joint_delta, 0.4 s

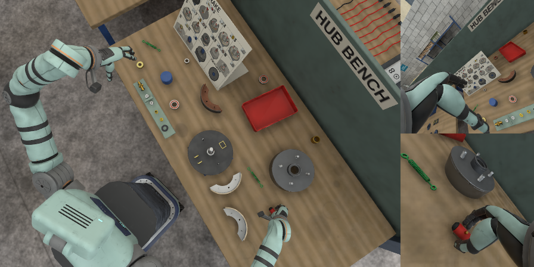R joints 61 81 -62 77 99 -61 40, 565 -481 25, -21 3 -98, 97 -15 -21, 34, tips 13 16 104, 20 63 105, 6 62 105. L joints 133 76 -72 81 138 -121 78, 512 263 494, 0 0 -100, -100 0 0, 81, tips 13 10 103, 18 -89 104, 3 -90 105. Torso joints 201. Base. Camera 429 -155 1235, 13 13 -98, 69 -72 0

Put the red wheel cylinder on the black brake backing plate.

R498500500500498503499492t500505500i500495500m500496500 B500500500
